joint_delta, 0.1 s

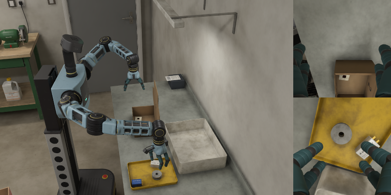R joints 102 53 -113 59 -77 83 62, 562 -445 106, 0 0 -100, -53 85 0, 59, tips 18 -38 131, 19 38 131, -19 38 131, -19 -38 131. L joints 125 60 -118 119 -73 85 59, 412 229 170, 0 0 -100, 100 9 0, 112, tips 19 66 131, 19 -66 131, -19 -66 131, -19 67 131. Torso joints 700. Base. Camera 522 -1576 1222, -1 85 -53, 100 0 -2

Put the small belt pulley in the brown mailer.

R466519495517494459483499t500500500i500500500m500500500r500500500 L500500500500500500500500t500500500i500500500m500500500r500500500 B500500500
